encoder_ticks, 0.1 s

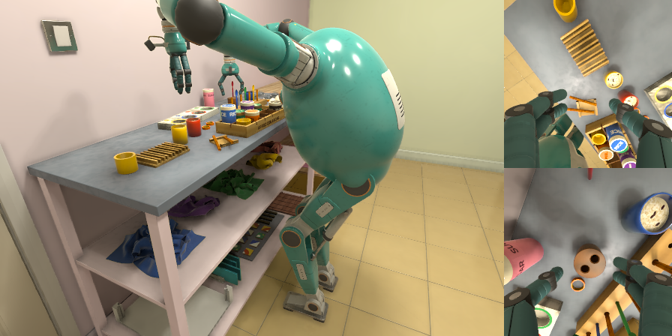R joints 128 67 -105 84 -69 78 4, 579 -259 917, -1 -2 -100, -83 -56 1, 72, tips 0 -45 145, 12 44 146, -12 44 146. L joints 144 108 -95 121 -65 102 9, 370 361 1045, 0 1 -100, 83 -56 -1, 61, tips 0 40 145, 12 -38 147, -12 -38 147. Torso joints 398. Base. Camera -236 1030 1167, 44 -80 -41, -88 -47 -3
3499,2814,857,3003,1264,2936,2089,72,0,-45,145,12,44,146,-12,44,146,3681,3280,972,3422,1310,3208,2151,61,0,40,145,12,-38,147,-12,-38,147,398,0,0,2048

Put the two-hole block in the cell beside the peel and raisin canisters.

3485,2815,856,3011,1255,2917,2092,63,0,-41,145,12,40,146,-12,40,146,3681,3280,972,3422,1310,3208,2151,62,0,40,145,12,-39,147,-12,-39,147,398,0,0,2048
